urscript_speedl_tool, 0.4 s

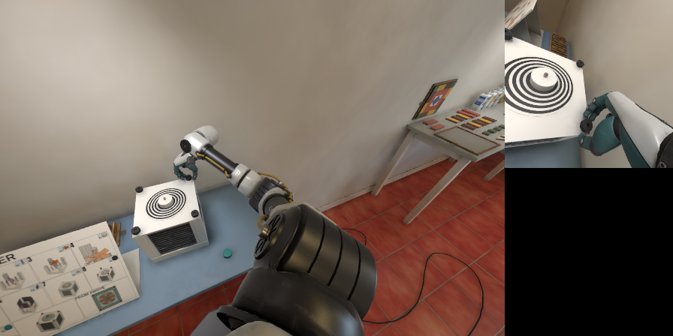R -266 571 573, 1 100 0, -99 1 17, 31, tips 15 24 124, 24 70 125, 7 70 125, -10 40 66, -21 39 60. Base. Head -64 42. Camera 795, 0 67 74, 100 0 0

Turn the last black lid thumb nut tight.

speedl(in_tool([-0.003, 0.002, 0.002, 0.00, 0.00, -1.32]), a=5)
rq_move(170)
set_thumb([0.000, 0.000, 0.000])
set_index([0.000, 0.000, 0.000])
set_middle([0.000, 0.000, 0.000])
set_ring([0.000, 0.000, 0.000])
set_little([0.000, 0.000, 0.000])
set_base([0.000, 0.000, 0.000])
set_head([0.00, 0.00])
